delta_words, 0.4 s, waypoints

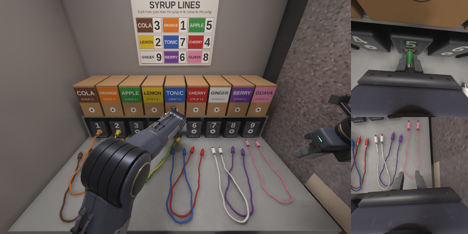R 386 296 279, 0 91 42, 100 0 0, 30. L -2 455 584, -1 78 63, 100 0 0, 17. Base. Head 0 31. Camera 514, 0 52 86, 100 0 0

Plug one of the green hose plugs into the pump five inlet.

R right 0 tipaway 0 L left 1 away 14 tipaway 1 close 17 B500500500 E500501
